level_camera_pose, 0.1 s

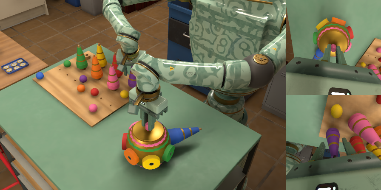R -50 754 1012, 5 96 26, -99 1 17, 56. L 6 685 652, 0 100 0, -74 0 67, 16. Base. Camera 1700, -1 65 76, 100 2 0
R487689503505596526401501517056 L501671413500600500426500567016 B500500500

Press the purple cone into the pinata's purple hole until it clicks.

R488693503504596526401500517053 L502672413500600500425500567000
